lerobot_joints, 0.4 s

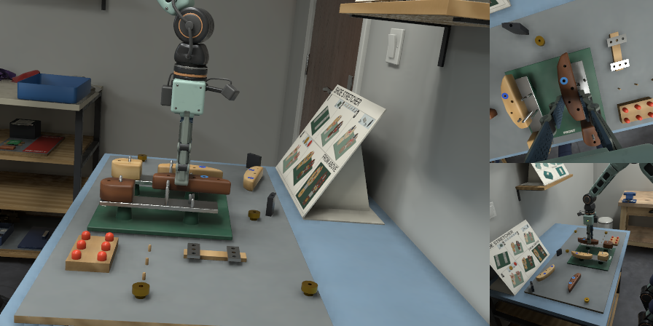R joints 0 39 -8 101 7 40 -11, 530 -49 921, 0 0 -100, -1 -100 0, 36. Torso joints 413. Base. Camera 535 -1138 1229, 10 96 -25, 99 -8 10
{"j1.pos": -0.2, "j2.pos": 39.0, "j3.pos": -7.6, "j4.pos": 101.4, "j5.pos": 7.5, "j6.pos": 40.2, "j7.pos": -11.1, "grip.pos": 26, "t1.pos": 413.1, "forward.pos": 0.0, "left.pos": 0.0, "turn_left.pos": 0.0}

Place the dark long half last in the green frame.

{"j1.pos": -0.1, "j2.pos": 40.0, "j3.pos": -7.4, "j4.pos": 101.5, "j5.pos": 7.7, "j6.pos": 39.0, "j7.pos": -11.2, "grip.pos": 18, "t1.pos": 413.2, "forward.pos": 0.0, "left.pos": 0.1, "turn_left.pos": 0.0}
